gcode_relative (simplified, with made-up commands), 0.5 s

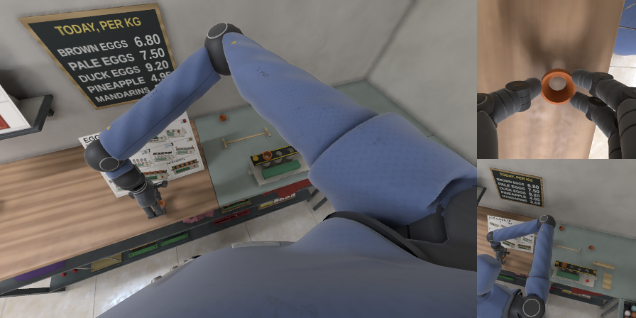R 462 251 45, 0 0 -100, -100 -9 0, 33, tips 0 -29 176, 15 27 178, -15 28 178. Base. Head -14 56. Camera 126 -17 789, 54 -14 -83, -25 -97 0

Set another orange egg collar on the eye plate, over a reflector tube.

G91 G1 X20.1 Y-103.1 Z39.0 A0.2 B1.3 C0.0 S18.8
